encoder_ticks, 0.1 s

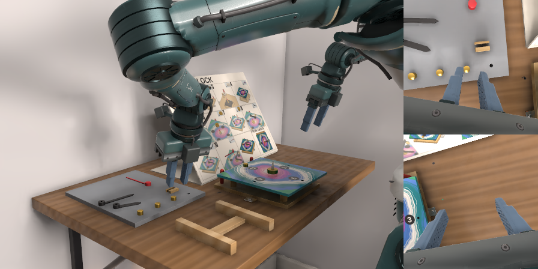R joints 76 65 -101 135 -130 73 74, 366 -229 133, 32 0 -95, 6 -100 2, 76. L joints 66 57 -96 111 -128 57 50, 451 225 61, 33 -10 -94, -28 -96 1, 25. Torso joints 484. Base. Camera -147 773 354, 67 -71 -23, -72 -69 0
2912,2789,904,3582,571,2880,2888,76,2799,2692,959,3308,588,2695,2614,25,484,0,0,2048

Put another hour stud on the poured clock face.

2912,2789,904,3583,571,2880,2888,76,2793,2693,957,3298,587,2692,2613,24,484,0,0,2048
